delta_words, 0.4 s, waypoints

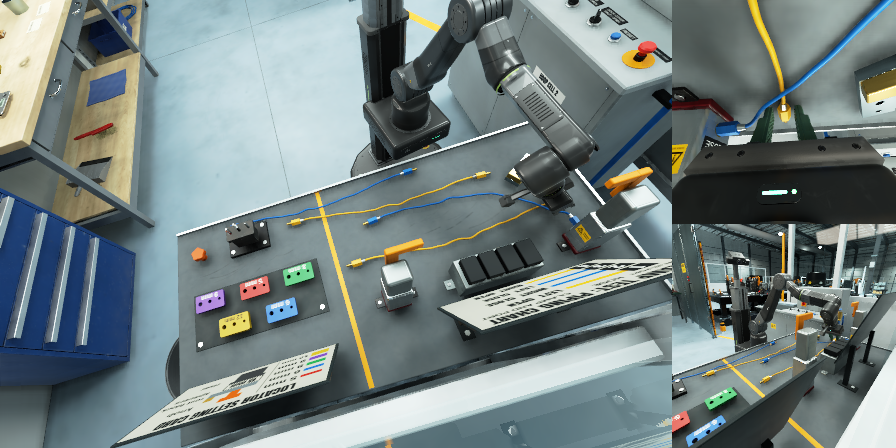R 443 771 411, 53 84 14, -26 1 97, 29. Base. Camera 789, -15 88 45, 99 17 0

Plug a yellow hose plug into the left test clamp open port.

R left 1 up 5 tipaway 0 close 29 B500500500
